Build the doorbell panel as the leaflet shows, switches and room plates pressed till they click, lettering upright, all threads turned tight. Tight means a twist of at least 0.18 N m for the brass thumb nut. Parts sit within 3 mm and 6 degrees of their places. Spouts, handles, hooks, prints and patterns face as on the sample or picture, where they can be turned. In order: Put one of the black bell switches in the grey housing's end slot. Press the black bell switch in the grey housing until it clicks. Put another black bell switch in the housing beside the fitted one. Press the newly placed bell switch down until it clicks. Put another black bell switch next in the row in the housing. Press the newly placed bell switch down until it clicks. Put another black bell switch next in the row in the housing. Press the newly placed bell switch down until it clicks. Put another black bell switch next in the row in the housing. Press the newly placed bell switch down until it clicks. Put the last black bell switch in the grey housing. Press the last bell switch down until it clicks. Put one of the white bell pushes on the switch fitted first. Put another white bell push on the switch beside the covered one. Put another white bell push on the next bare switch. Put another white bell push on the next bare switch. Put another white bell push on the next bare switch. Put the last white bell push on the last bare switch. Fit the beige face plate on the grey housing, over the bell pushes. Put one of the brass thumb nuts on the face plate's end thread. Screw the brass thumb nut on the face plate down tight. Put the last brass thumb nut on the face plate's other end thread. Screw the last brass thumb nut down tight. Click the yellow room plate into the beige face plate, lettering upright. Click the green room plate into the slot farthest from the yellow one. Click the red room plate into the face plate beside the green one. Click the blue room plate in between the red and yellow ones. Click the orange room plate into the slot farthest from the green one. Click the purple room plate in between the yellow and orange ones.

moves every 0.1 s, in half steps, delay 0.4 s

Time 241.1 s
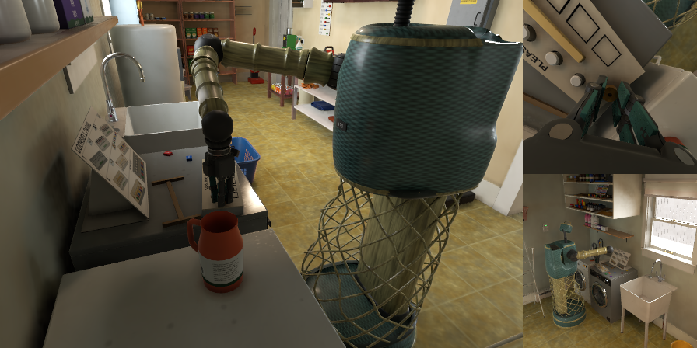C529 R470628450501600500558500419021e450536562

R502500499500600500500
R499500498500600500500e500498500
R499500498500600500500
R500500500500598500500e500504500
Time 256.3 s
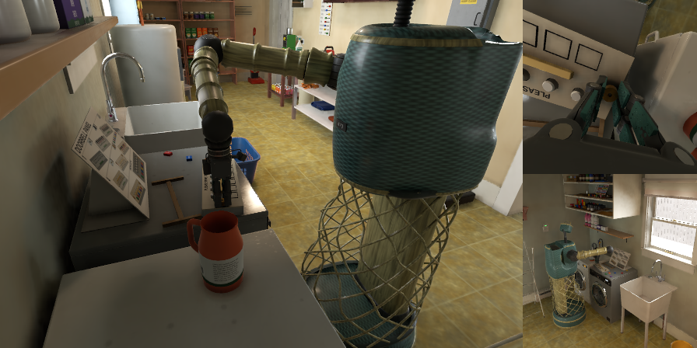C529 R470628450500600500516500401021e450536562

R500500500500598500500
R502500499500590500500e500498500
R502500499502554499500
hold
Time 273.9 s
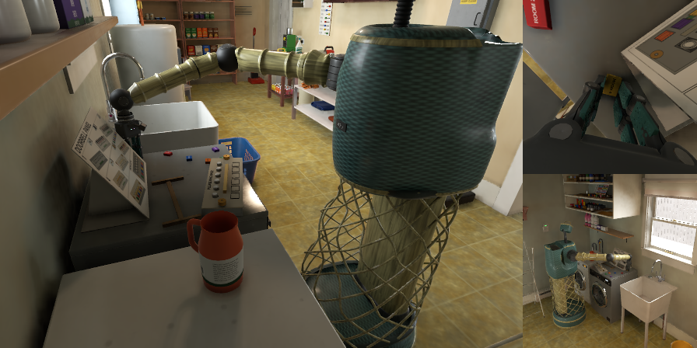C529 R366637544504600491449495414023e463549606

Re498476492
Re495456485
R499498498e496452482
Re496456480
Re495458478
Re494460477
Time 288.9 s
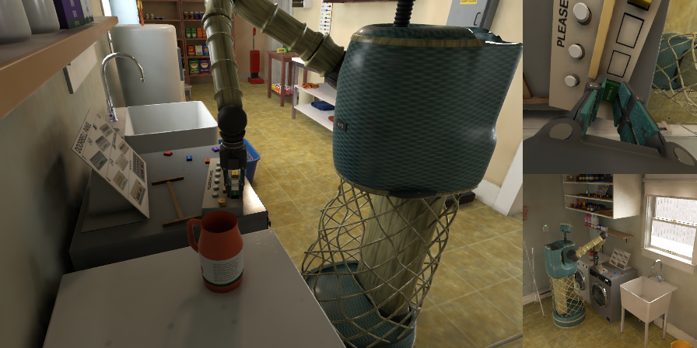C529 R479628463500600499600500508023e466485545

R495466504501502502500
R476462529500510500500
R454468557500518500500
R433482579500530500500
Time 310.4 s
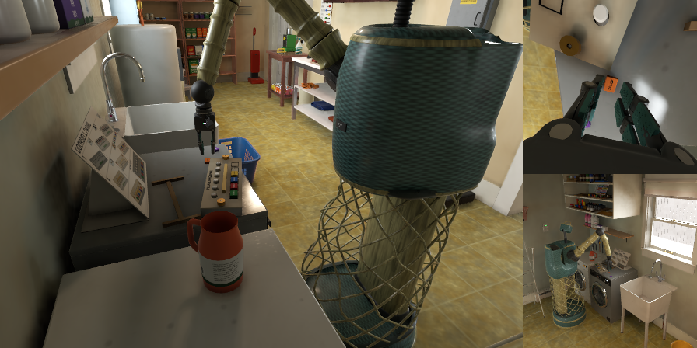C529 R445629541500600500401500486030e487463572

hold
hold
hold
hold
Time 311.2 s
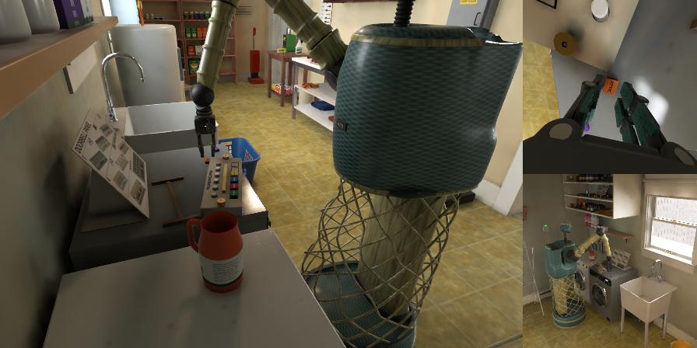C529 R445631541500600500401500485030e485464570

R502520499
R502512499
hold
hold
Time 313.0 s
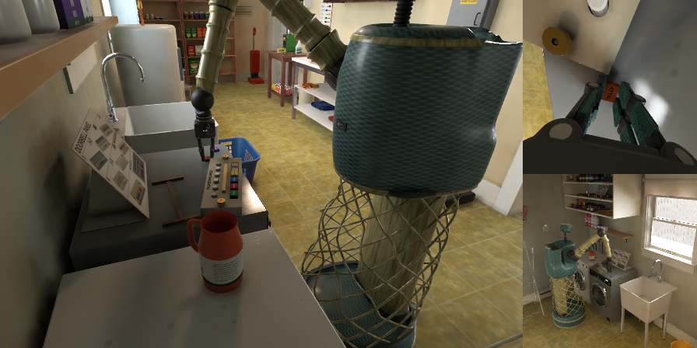C529 R445634541500600500401500483023e482467569

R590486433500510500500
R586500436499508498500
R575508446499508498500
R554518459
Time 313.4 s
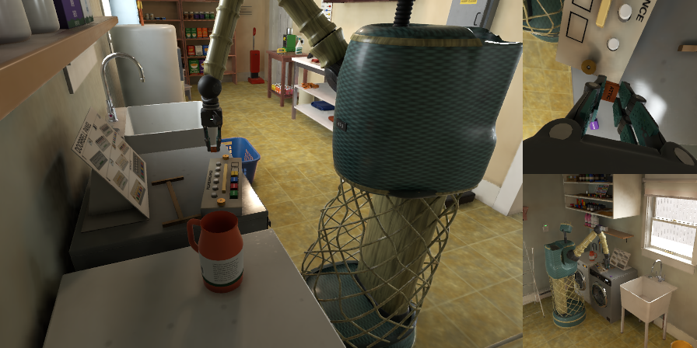C529 R455621534499600500401499486024e493456567

R530528477
R511528490
R502518499
R500508500
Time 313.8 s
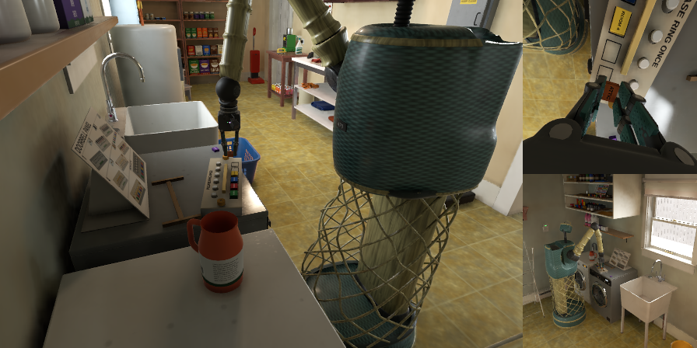C529 R472621521499600500400499493023e499449546

hold
hold
R500502500
hold
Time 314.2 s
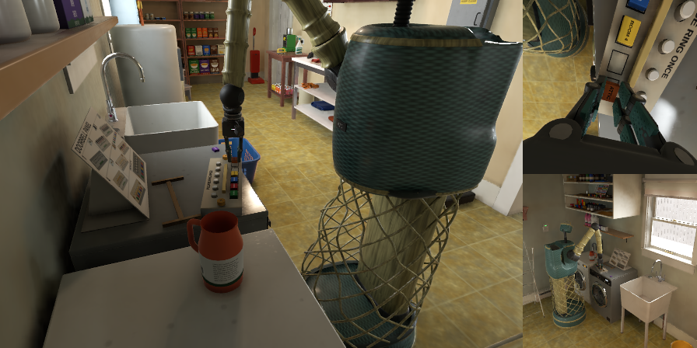C529 R475625519500600500400500493023e496451538

R500500500500502500500
hold
hold
hold
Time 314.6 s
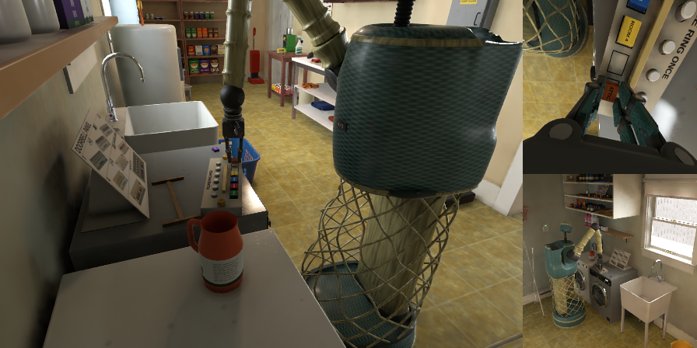C529 R475626519500600500400500493023e496452537

R502504499
R502508499
R501510497500502500500
R499512498
R500516500
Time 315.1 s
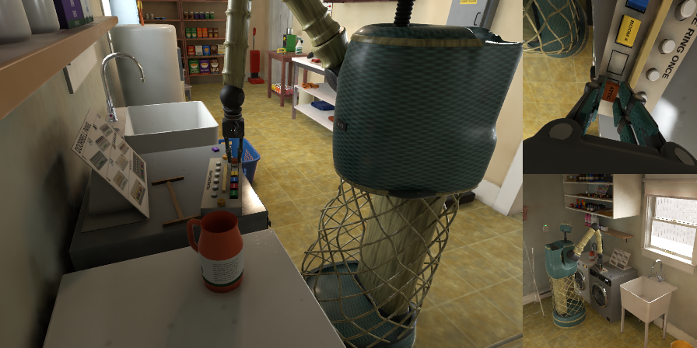C529 R475626519500600500400500494023e496452537

R502518499
R502522499
R502526499
R501516502
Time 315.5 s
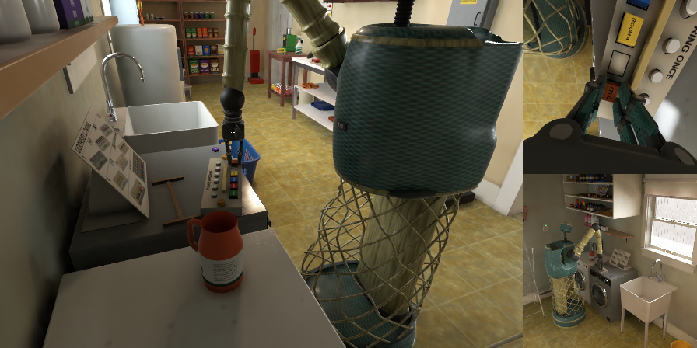C529 R475628519500600500400500494023e494453535

R501506502
R501504502
hold
R502502499
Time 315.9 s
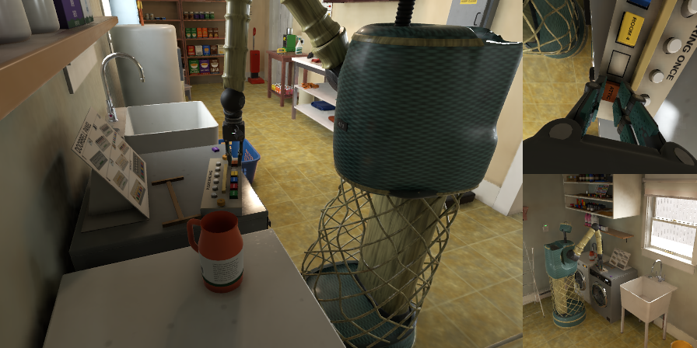C529 R475629519500600500400500495023e493454534

hold
R502502499500500500510
R500500500500500500507
R500496500
R500480500
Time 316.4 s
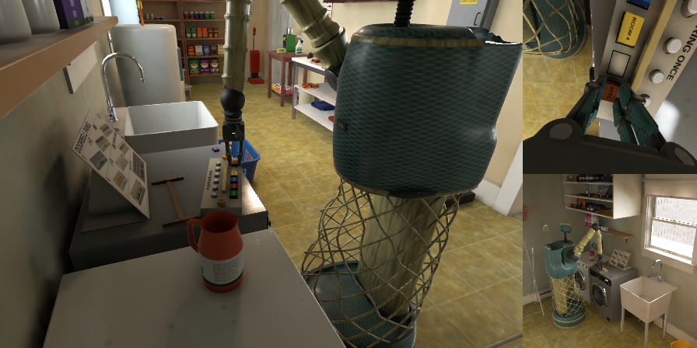C529 R475629519500600500400500495023e493454534

R498464507500498500500
R485458532500494500500
R469462561500488500500
R455476586500480500500
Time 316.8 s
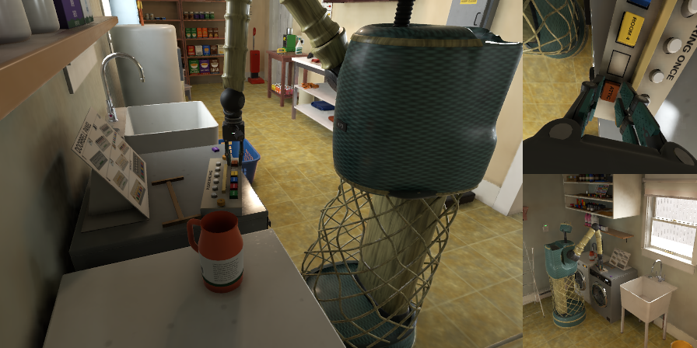C529 R475629519500600500400500495030e494454534

R448492603502472499500
R444500607502468499500
R444500607502464499500e511534637
R446500606502464499500e520538630
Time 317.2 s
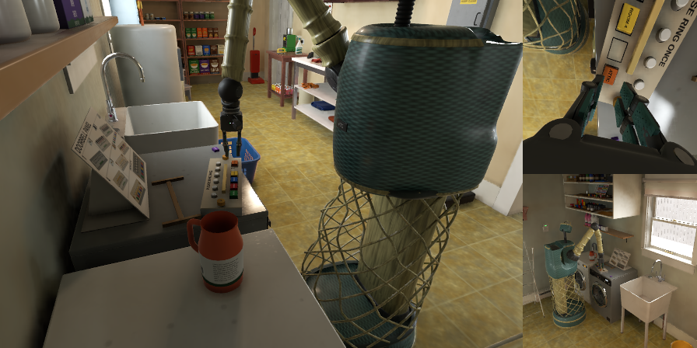C529 R472620526500600500401499490030e499449550

R448504605503466501500e520542620
R453520593503472501500e507546592
R461536574502478499500e488546561
R476544542502486499500
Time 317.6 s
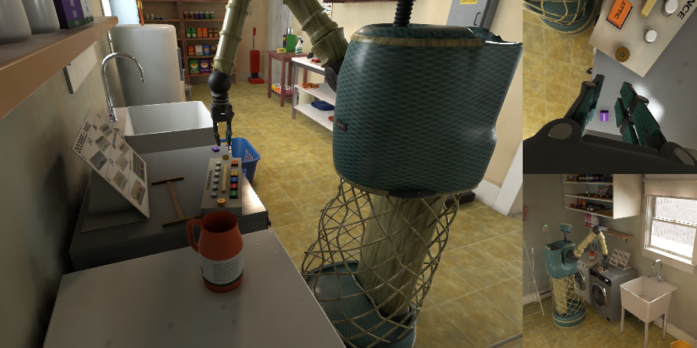C529 R458620551500600499407500463030e502457590

R490540516
R499526503501498502500
R499512498
R499504498
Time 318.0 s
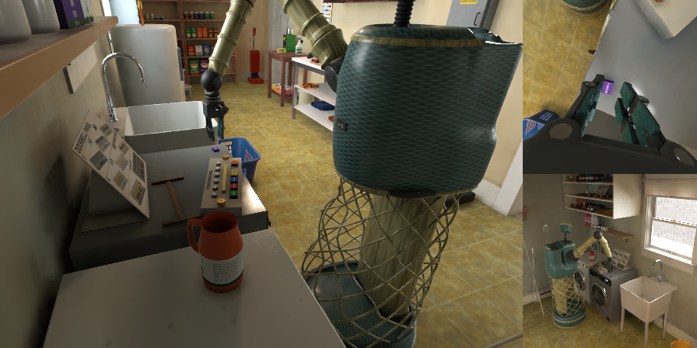C529 R450624568501600499415500447030e503466605

hold
hold
R502500499
hold
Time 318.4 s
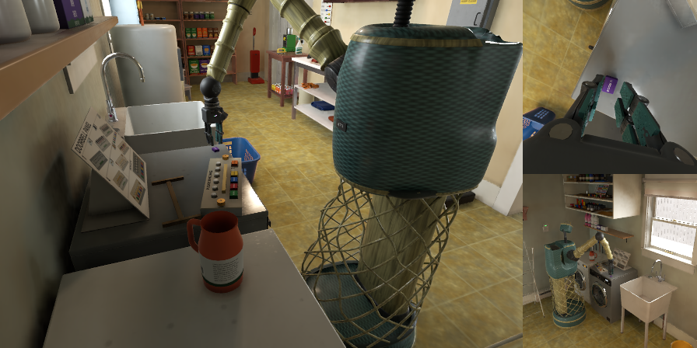C529 R448630570500600499417500444030e498469606

hold
hold
R502508499
R504518499500502500500
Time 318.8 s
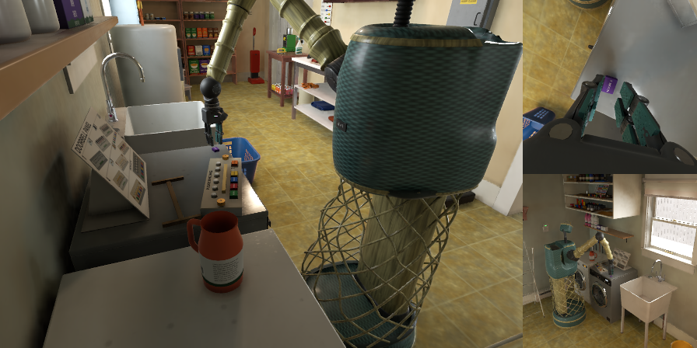C529 R448631570500600499417500444030e498469605

R501524497
R499526498501502502500
R502520499
R502510499
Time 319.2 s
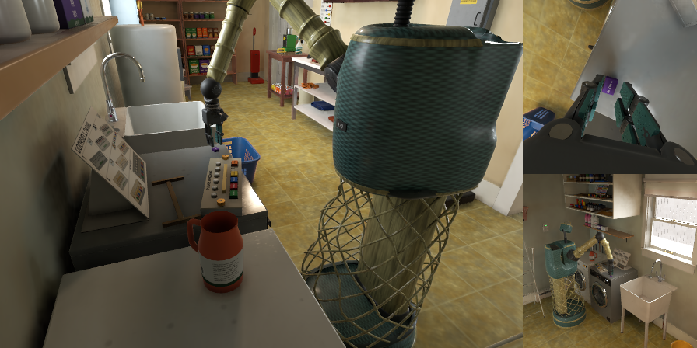C529 R449632570500600499417500445030e497470605

R502504499
hold
hold
R499498498
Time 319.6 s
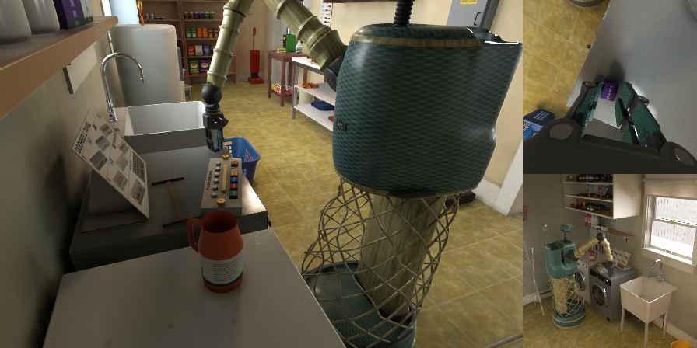C529 R449637570500600500416500446030e493472601

hold
hold
R502500499500500500470
hold
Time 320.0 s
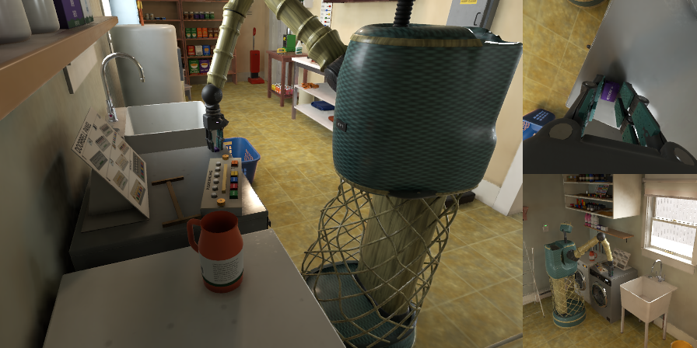C529 R449637570500600500416499446030e492472601

hold
hold
hold
hold
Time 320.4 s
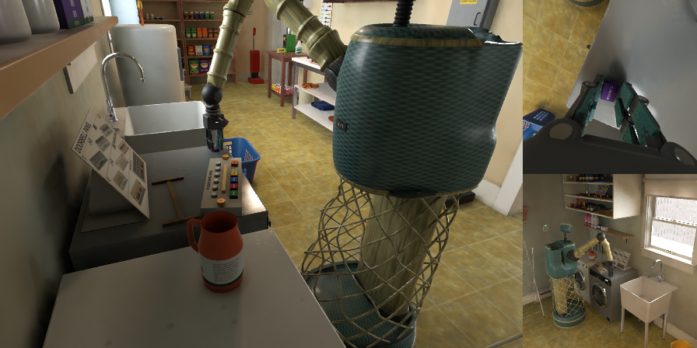C529 R449637570500600500416499446025e492472601

R499490498
R499474498
R505452490502494499500
R512432477502484499500
R518430458499466498500
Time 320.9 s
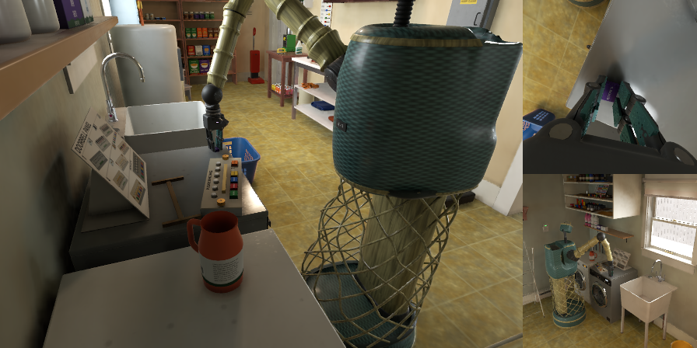C529 R449637570500600500416499446023e493472601

R524444439499444498500
R527464434499430498500
R525480435499428498500
R526490439499426498500
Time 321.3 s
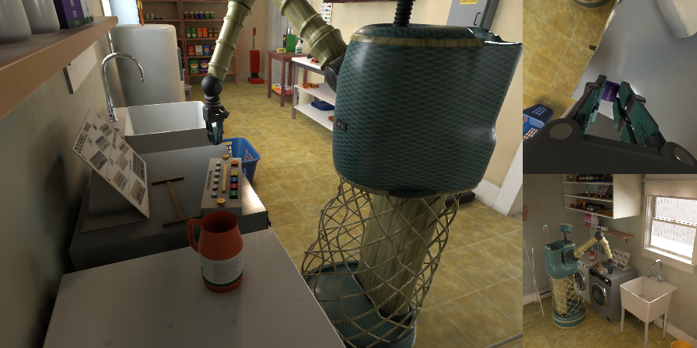C529 R451624565500600500424500435023e502465605

R526496443500426500500
R524498446500428500500
R521500447499428498500
R521502449499428498500
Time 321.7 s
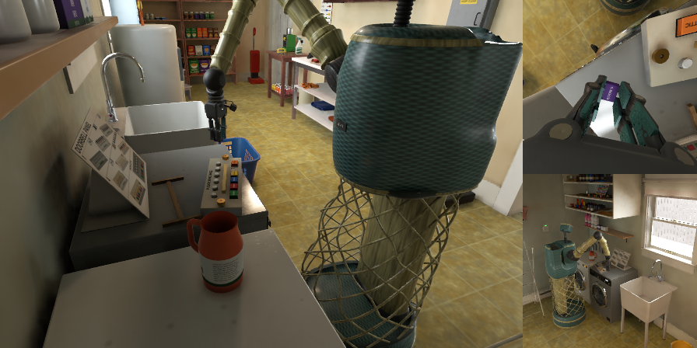C529 R456619553500600500462500408023e504465607

R521500449499428498500
R521500449499428498500
R523500448499428498500
R524500446497428499500
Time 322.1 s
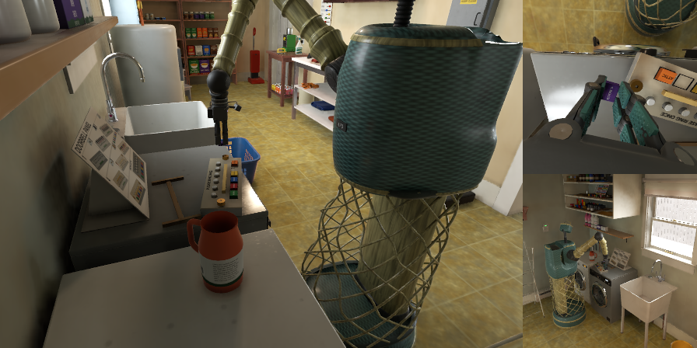C529 R461618542500600501517501402023e501469608

R522500444497428499500
R525500441499426498500
R526500437500426500500
R528504432498430501500
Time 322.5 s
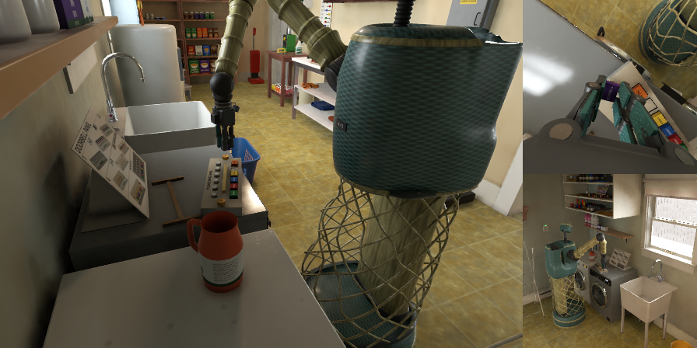C529 R466618531500600501567500425023e496472606

R530512431497436499500
R526524443499448498500
R513532468499470498500
R504530488498486501500
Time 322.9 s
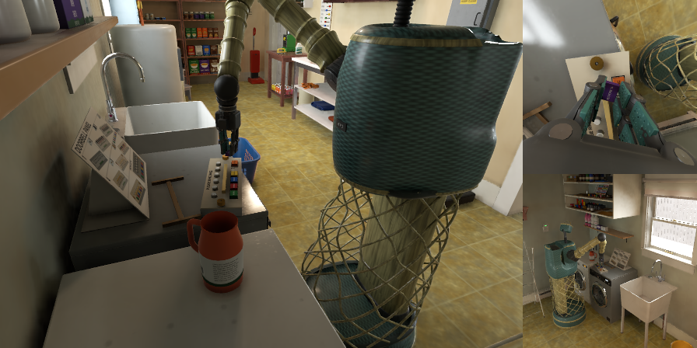C529 R472619516500600501598500478023e487475597

R501520497
hold
R500502500500500500500
hold
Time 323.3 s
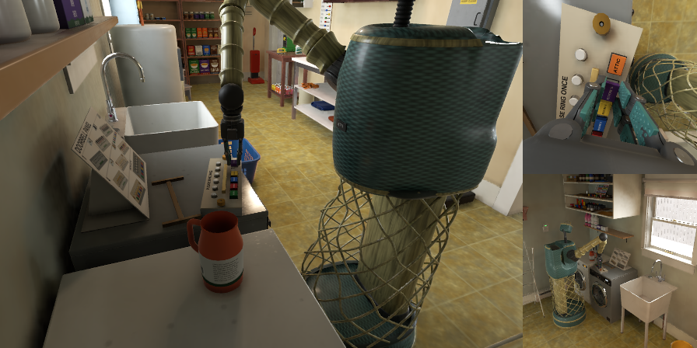C529 R475624508500600501600499504023e481478589

hold
R500500500
hold
hold
